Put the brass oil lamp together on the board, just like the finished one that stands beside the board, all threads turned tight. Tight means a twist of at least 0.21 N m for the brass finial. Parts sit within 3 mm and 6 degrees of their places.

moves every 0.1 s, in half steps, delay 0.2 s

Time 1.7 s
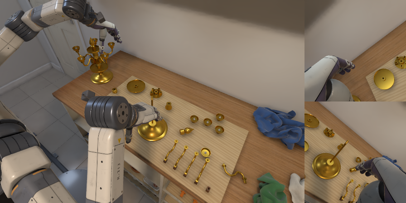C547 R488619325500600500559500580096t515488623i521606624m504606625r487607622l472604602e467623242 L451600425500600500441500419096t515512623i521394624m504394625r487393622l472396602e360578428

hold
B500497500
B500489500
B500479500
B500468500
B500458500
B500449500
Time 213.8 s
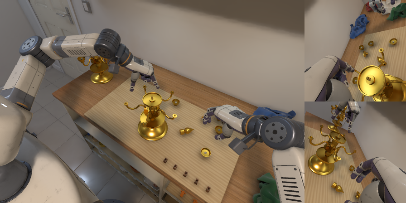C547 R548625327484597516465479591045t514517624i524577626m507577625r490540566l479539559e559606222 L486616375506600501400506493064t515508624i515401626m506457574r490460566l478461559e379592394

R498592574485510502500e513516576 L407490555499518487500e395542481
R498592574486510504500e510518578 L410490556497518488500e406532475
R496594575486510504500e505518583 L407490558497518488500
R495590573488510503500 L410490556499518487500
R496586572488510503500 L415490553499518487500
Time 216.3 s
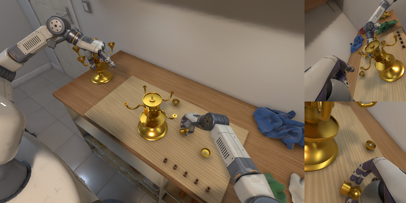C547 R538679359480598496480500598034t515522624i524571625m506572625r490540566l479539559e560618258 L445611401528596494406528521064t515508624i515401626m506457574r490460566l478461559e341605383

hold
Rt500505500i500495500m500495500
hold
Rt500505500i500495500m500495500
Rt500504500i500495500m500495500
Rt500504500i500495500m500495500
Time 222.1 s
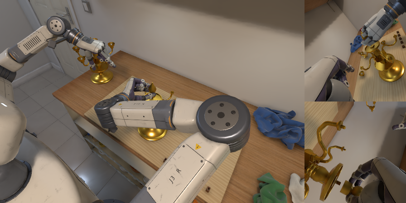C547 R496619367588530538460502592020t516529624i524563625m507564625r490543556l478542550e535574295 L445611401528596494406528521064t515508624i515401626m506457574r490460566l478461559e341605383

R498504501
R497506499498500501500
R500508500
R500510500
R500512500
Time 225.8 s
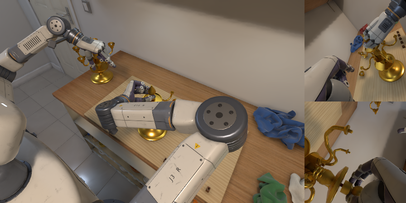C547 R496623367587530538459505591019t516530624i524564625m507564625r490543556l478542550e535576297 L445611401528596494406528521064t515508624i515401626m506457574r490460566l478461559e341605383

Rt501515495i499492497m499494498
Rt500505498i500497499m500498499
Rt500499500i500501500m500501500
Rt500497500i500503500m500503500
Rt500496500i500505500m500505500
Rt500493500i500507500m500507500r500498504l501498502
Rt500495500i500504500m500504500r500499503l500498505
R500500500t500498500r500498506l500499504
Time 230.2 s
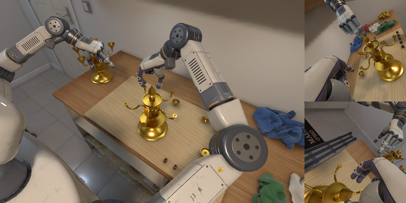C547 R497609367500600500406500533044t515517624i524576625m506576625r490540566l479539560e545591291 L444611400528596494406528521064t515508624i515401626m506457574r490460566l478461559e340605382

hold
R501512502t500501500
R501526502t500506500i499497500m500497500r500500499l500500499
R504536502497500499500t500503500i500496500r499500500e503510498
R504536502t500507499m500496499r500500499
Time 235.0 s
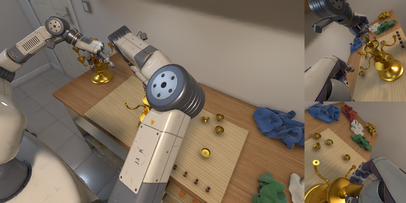C547 R498618368501600500585499447026t515526624i524566625m506567625r490543556l478542551e511563307 L444612400528596494406528521064t515508624i515401626m506457574r490460566l478461559e340605382

R500500496499496503500t499508498i500497499m500496499
Rt500499500i500501500m500501500
R500500496498488501500t500498500i500503500m500503500
R498500497498452501500t499496500i500505500m500505500e514482477
R497502499501414502500i500504500e522456452
R500500500501392502500
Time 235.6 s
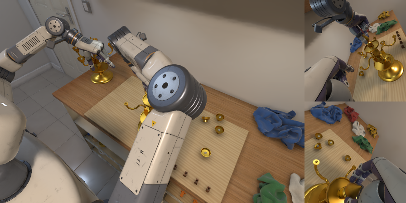C547 R498618367500600500594500467034t516521624i524570625m506571626r490543556l478542551e512562305 L444612400528596494406528521064t515508624i515401626m506457574r490460566l478461559e340605382

R501500497500386500500t500501500i500501500m500501500r500499502l500499504
R502500499500384500500t500501500r500498506l500499503
R501500502501384502500i500501500r500499504l501498506
R501500502499386503500l500499503
R500500500501386502500r500500502l500500503e585546433
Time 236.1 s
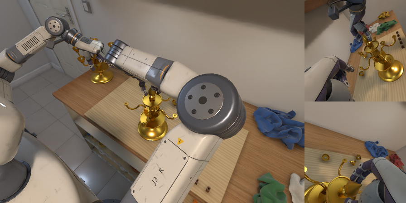C547 R498618367500600500584500554036t515521624i524572625m506572626r490541561l478540555e529559289 L444611400528596494407528521064t515508624i515401626m506457574r490460566l478461559e340605382

R500500500501384502500l500500502
R500500500501386502500r500500502
R502500499501392502500r500500502e556570464
R501500502501398502500r500500502l501500501
R499500503499398503500e534592510
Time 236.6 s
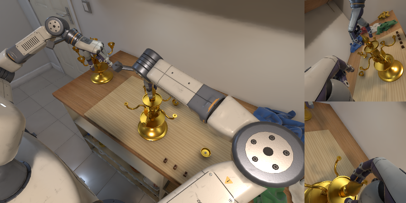C547 R498618367501600499500501600036t515521624i524572625m506572626r490541564l478539558e547573276 L444611400528596494406528521064t515508624i515401626m506457574r490460566l478461559e340605382

R499500503499398503500r500499501e524622539
R504502502499394503500r500499501
R504504502499388503500
R500500500498384501500r500500501
R497500499500384500500e451518581
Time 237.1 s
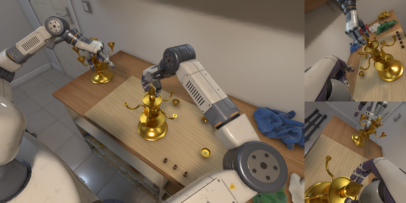C547 R499618367501600500420500561036t515521624i524572625m506572626r490540566l479539559e550596285 L444611400527596494406528521064t515508624i515401626m506457574r490460566l478461559e340605382

R496500500500408500500e453498565
R498500501498450501500
hold
hold
hold
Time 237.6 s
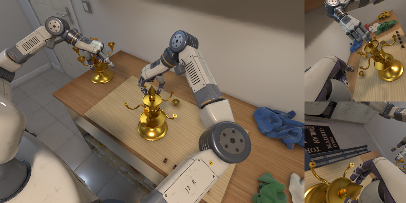C547 R498618367500600500400500502036t515521624i524572625m506572626r490540566l479539559e542598297 L444612400528596494406528521064t515508624i515401626m506457574r490460566l478461559e340605382

Rt500505500i500496500m500494499
hold
Rt500505500i500496500m500495500
R500500500t499500500i500496500m500501500
Rt500507499i499498500m500497499r500500499
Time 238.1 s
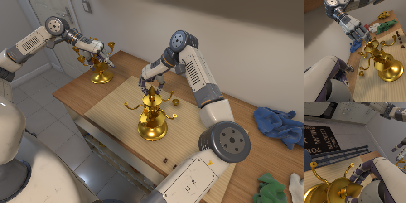C547 R498618367500600500400500502029t516524625i524568625m506568626r490540566l479539559e542597297 L444611400528596494406528521064t515508624i515401626m506457574r490460566l478461559e340605382

Rt501515496i499495498m500493497r500500497l500500497
R500500500500508500500t501517495i499494498m500491497
R500500500500546500500t501513497i499496499m500493498r500500497
R500500500502586499500t501512497r500500497l501501498e546488433
R500500500502610499500r500500497l501501498
R500500500500614500500t500513497i499495499r500500497l500501498
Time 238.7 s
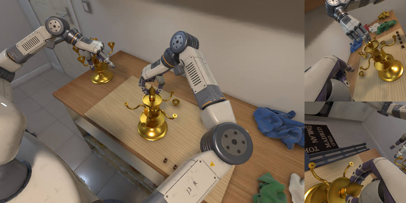C547 R498619367501600499405501532026t516527624i523567625m507568625r490540562l479540556e547597291 L444611400528596494406528521064t515508624i515401626m506457574r490460566l478461559e340605382

R501500502501612502500t500514496i499493498m499491497r500500497l500500498e521442434
R501500502503608501500t501517495i499492498m499489496l500500498
R503500501502604499500r500501498l500501498e490422468
R503500501500602500500l500501498
R503500501500604500500r500501499
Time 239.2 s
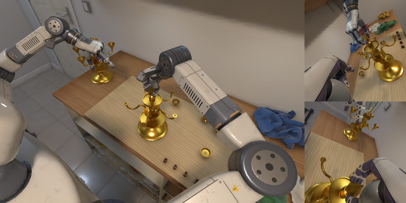C547 R498619367500600500464500593025t516527624i523567625m506568625r490540558l479541553e551583276 L444611400528596494407528521064t515508624i515401626m506457574r490460566l478461559e340605382

R503500501500610500500
R503500501500616500500r499501499e435430548
R503500498499618498500
R503500498499616498500e412442564
R503500498499616498500e409454566
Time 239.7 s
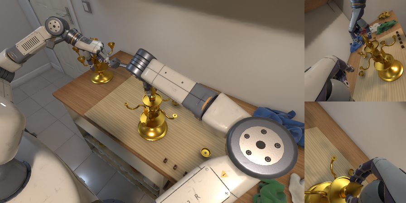C547 R498619367499600500555500584025t516527624i524567625m506568625r490542557l478542551e538566285 L444611400528596494406528521064t515508624i515401626m506457574r490460566l478461559e340605382

R503500498500616500500
R502500496500616500500e418492565
R502500496500614500500t498517495m500491497r500501499e416492558
R502500496497614499500e435518560
R500498496498590501500
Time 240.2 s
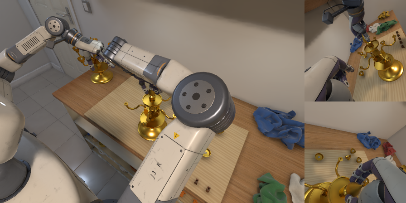C547 R498619368500600501599500487025t517526624i524566625m506567625r490542556l478542551e516559301 L444612400527596494406528521064t515508624i515401626m506457574r490460566l478461559e340605382

R500500496498548501500
hold
hold
hold
R501498497500500500500
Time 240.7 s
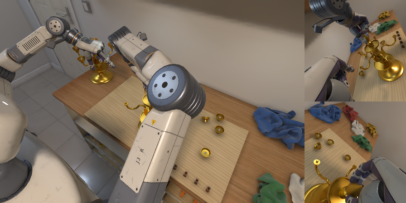C547 R498619368501600500585499448025t515526624i524566625m506567625r490543556l478542551e511563307 L444612400528596494406528521064t515508624i515401626m506457574r490460566l478461559e340605382

hold
hold
hold
R501500497500500500500
hold
hold
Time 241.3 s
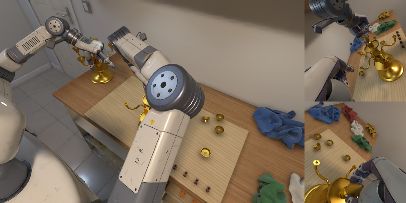C547 R498619368502600500585498447025t515526624i523566625m506567625r490543556l478542551e510563307 L444612400528596494406528521064t515508624i515401626m506457574r490460566l478461559e340605382

hold
Ri499495498
R500500496499498503500t500509498i500498499m500496498
R499500494499496505500t500499500i500501500m500501500
Rt500498500i500502500m500502500
R500500496499488503500t499497500i500504500m500504500
R499500498499454503500e516480476
